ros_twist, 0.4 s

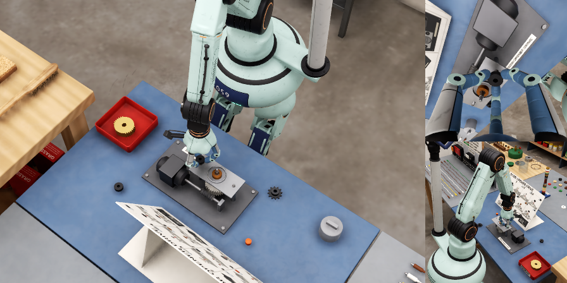R 345 99 122, 1 0 -100, -100 -3 -1, 22, tips 0 -20 145, 16 8 146, -17 9 146. Base. Camera 1095 720 1711, -43 -33 -84, -60 80 0

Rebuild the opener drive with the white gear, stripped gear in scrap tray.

twist: {linear: {x: -0.004, y: 0.002, z: -0.033}, angular: {x: 0.01, y: -0.01, z: -0.04}}
gripper: {position: 0.007}
thumb: {thumb_x: 0.000, thumb_y: 0.000, thumb_z: 0.000}
index: {index_x: 0.000, index_y: 0.000, index_z: 0.000}
middle: {middle_x: 0.000, middle_y: 0.000, middle_z: 0.000}
cmd_vel: {linear: {x: 0.000, y: 0.000}, angular: {z: 0.000}}
